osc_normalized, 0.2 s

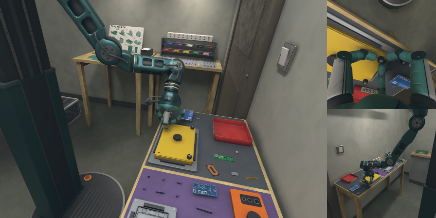R 470 109 870, 0 0 -100, -3 100 0, 25, tips 0 -21 137, 18 10 136, -18 10 136. Base. Camera 585 -542 1305, -18 86 -48, 97 24 6

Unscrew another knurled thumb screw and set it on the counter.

[-0.002, -0.001, -0.001, 0.000, 0.001, -0.636, 0.66, 0.000, 0.000, 0.000, 0.000, 0.000, 0.000, 0.000, 0.000, 0.000, 0.000, 0.000, 0.000]
